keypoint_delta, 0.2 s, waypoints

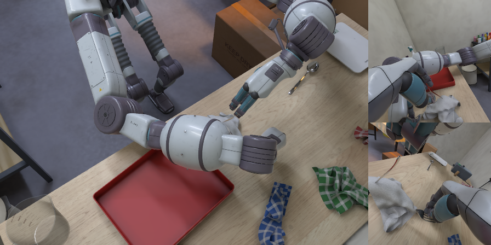R 243 919 415, -1 100 2, 73 -1 68, 0, tips 19 61 150, 32 61 153, 5 60 151. L 160 766 506, -36 93 -4, 58 26 78, 22, tips 21 -37 153, 29 -79 155, 6 -79 154. Base. Camera 1790, 0 87 50, 100 0 0

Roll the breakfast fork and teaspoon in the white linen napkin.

R498520496499500499498500500t503492502i499505500m500509503 L502503496498499498503501505t500500500 B500500500
